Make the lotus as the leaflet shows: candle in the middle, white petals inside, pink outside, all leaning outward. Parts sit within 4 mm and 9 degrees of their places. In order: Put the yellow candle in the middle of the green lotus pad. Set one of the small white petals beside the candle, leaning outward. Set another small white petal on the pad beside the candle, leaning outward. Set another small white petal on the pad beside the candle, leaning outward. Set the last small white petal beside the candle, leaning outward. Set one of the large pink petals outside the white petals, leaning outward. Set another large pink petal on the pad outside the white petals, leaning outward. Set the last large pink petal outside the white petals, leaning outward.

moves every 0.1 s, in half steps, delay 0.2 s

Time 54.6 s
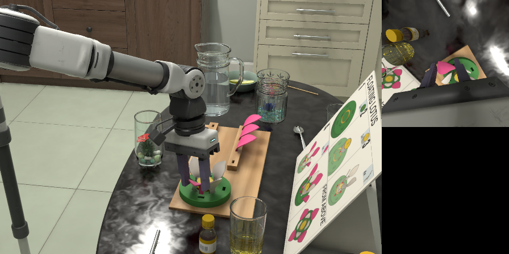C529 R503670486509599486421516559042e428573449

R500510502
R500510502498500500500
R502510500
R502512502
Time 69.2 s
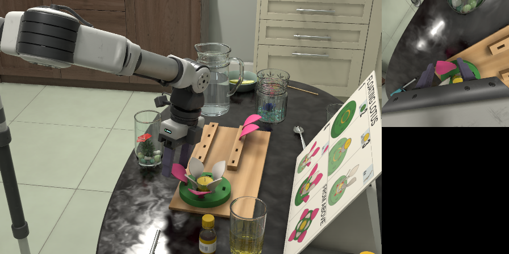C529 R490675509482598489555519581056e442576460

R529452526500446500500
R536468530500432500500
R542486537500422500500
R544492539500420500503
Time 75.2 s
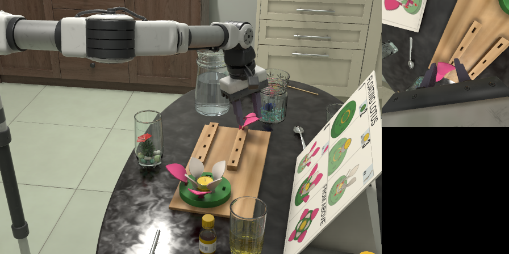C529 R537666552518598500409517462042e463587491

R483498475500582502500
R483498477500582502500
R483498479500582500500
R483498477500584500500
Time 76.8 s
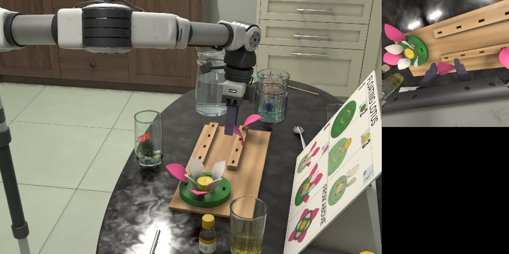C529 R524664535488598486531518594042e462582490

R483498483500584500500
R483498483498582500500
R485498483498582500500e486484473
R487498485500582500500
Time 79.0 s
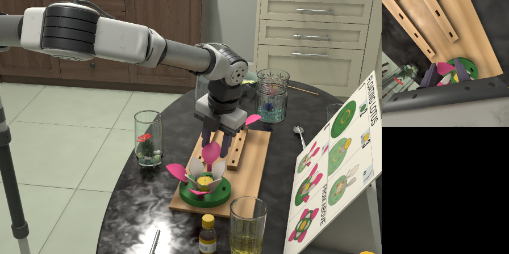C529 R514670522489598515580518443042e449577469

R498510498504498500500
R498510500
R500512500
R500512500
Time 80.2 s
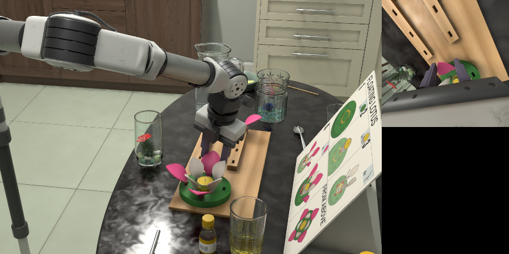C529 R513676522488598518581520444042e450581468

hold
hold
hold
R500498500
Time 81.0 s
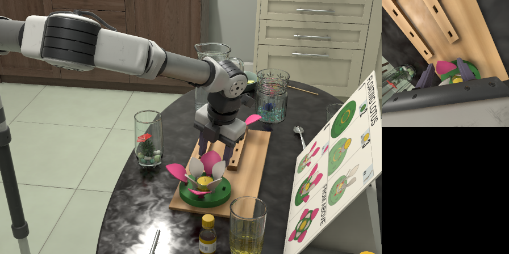C529 R513675522488598518581520444055e449581468

R505432520502444496500
R504448526504430496500
R504470530506420496500
R504486530506416496500
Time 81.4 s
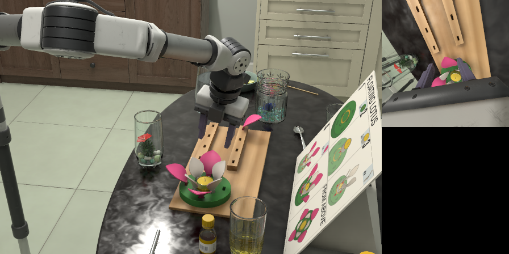C529 R514663525486598515594518471055e449576469

R506494530506414496500
R506494528506414498500
R506494530506414500500
R506496530506414500504
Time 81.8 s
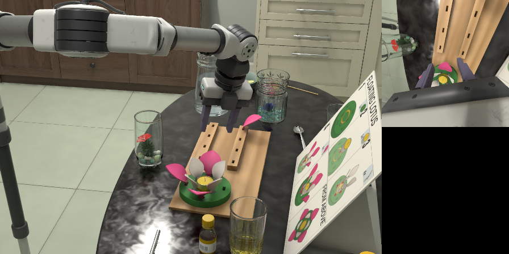C529 R515660531480597510595516528055e453578474

R506496530508416500500
R506494528508416502500
R506494528506414502500
R508494529506414502500
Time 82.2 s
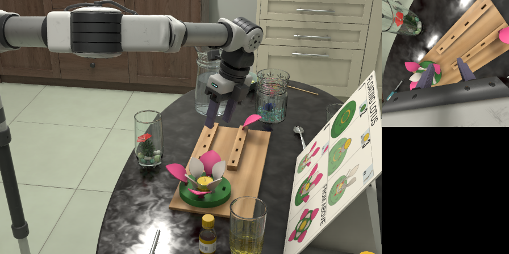C529 R516658537476597502563514577055e458581482

R508494527506414504500
R508494527504416506500
R508494529504416506500
R508494529502414506500
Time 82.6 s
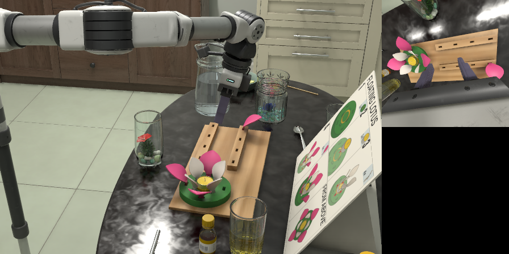C529 R518657542474596491508511599059e462583491

R510494529502414506500
R510494529500414506500
R512494527500414506500
R512494527500414506500
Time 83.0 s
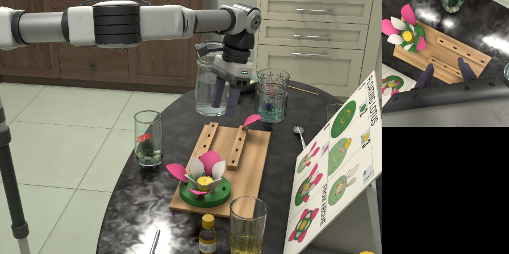C529 R520656548479595479451509587059e465583500

R512494529498416506500
R512494529496416506500
R512494531496414504500
R514494531496414504500
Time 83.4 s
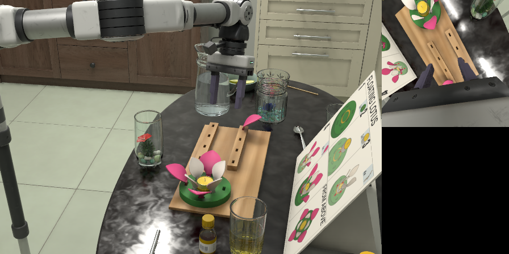C529 R522655553490594468411506545059e466582507

R514494531494414504500
R514494533494414504500
R514494533494416502500
R516494533494416500500
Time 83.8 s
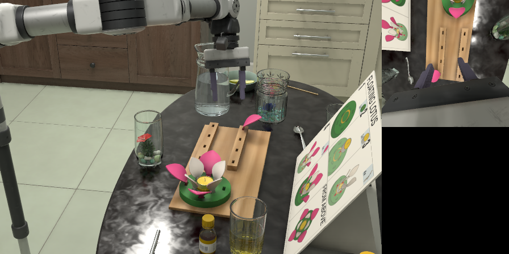C529 R525654560508593464401503486059e466580510

R520502533494416500500
R524514533494414498500
R532534534494416498500
R536548530494422498500
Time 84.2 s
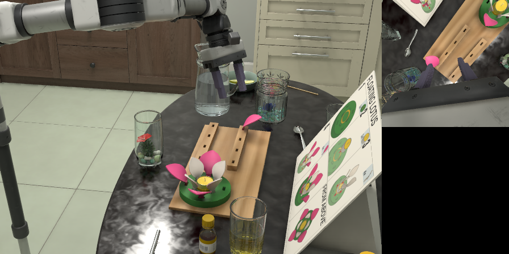C529 R529653566527592471426501433059e466577509

R539556522494436498500
R535554516498450496500
R526542508500470498500
R516528503500486498500
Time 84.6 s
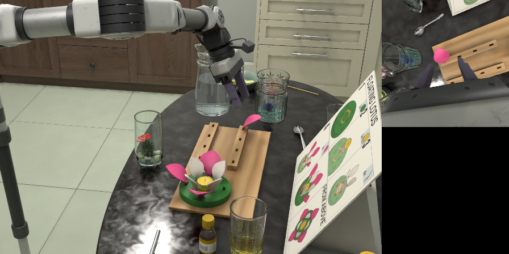C529 R536663572539591485467499406059e466581507

R508512500
hold
R500500498500500500500
hold
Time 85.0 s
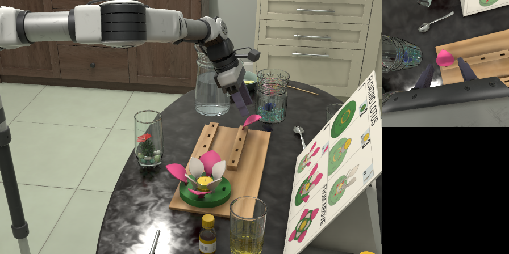C529 R539668573542590489477499403059e467585507

R500500500
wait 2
R504508502
R510518503500500502500
R514530501
R516532497
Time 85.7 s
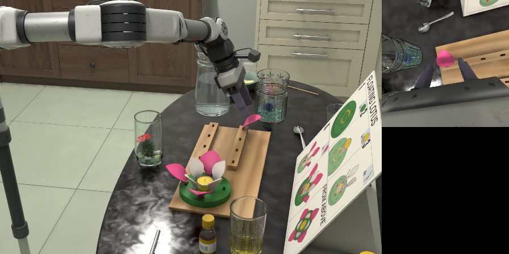C529 R539669573542590489477499403059e467586507

R514530497
R512526497
R508516498
R504508500
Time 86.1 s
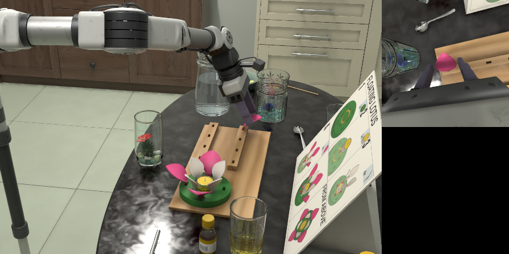C529 R542675573541591489477499403059e467590510

R502502500
hold
hold
R500500500500500500483
hold
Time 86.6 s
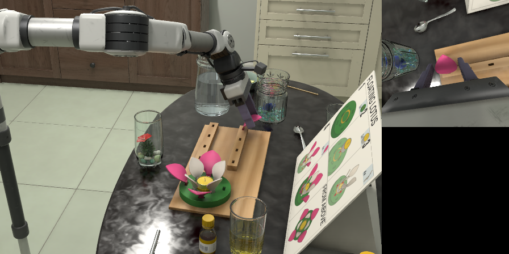C529 R543677572541591489477499403059e467592511

hold
hold
hold
hold
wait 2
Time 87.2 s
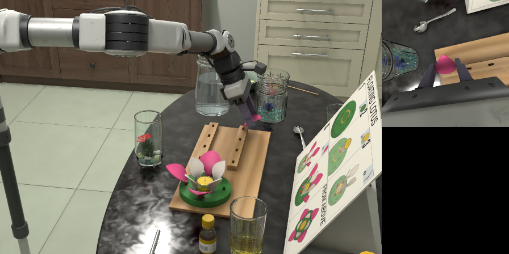C529 R543677572541591489477499403046e467592511

hold
R500488500
R500474500
R498454498
R497446490
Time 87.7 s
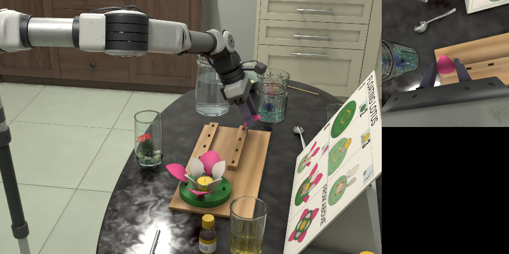C529 R543676572541591489477499403044e467591511

R494454472
R491470449
R485486421500500498500
R480492399
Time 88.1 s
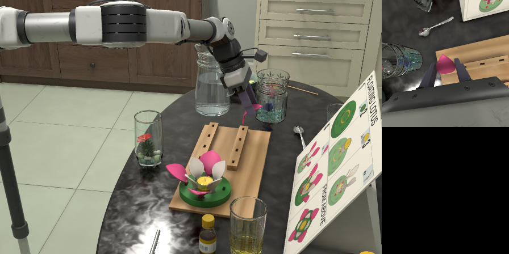C529 R542667570541590489477499403044e467585507

R475496384500500498500
R475494380
R475494378500498498500
R475496378
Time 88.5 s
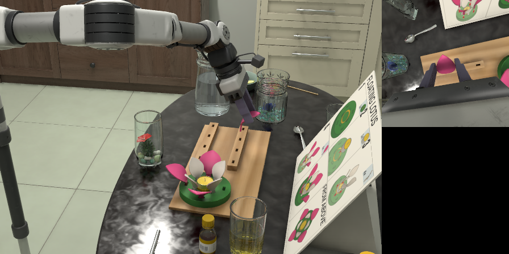C529 R538664552542590489477499403044e461580490

R475496378
R475496380500500498500
R475502382
R472510388
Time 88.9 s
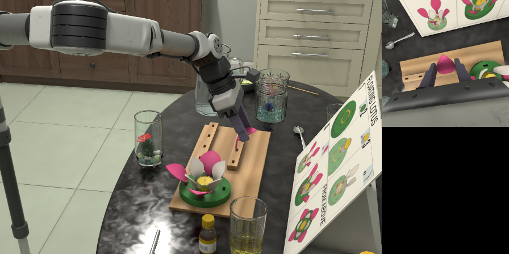C529 R534663527544589490478500402044e451576471

R475522408498500500500
R478530433
R484530461
R489522481500500500500
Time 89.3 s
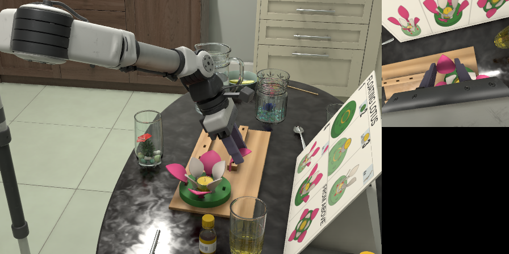C529 R528665505545589490478500402044e439574458

R496510496
hold
hold
hold
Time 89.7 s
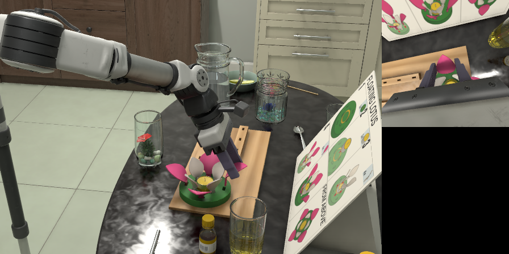C529 R526669500545589490479500402044e436576455

hold
R500502500
R498506500
R496510502
R496512502
R498512502
R498512500
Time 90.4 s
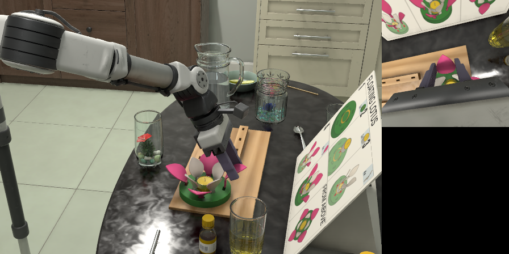C529 R526670500545589490478500402044e437577455

R500512500
R500512500
R500510500500498498500
R500510500
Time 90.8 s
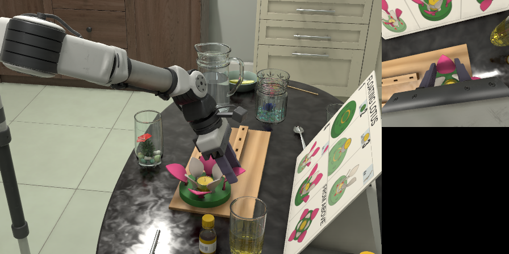C529 R525673500545589490478500402044e437578455

R500510500
R500510500
hold
R500502500
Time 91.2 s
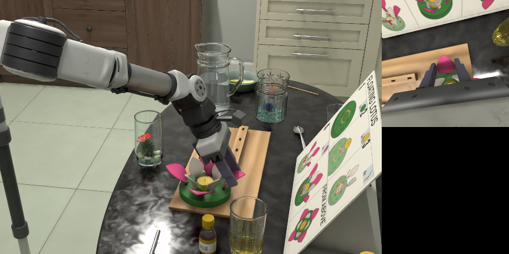C529 R525675500546588490479500402044e437580455

hold
hold
R500502500500500502513
hold
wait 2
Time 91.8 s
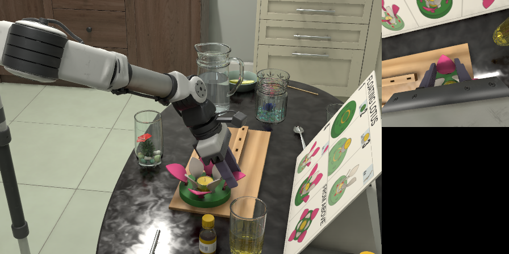C529 R525676500545589490479500402044e437580455

hold
hold
R496492500
R488472501
R476436505500500500533
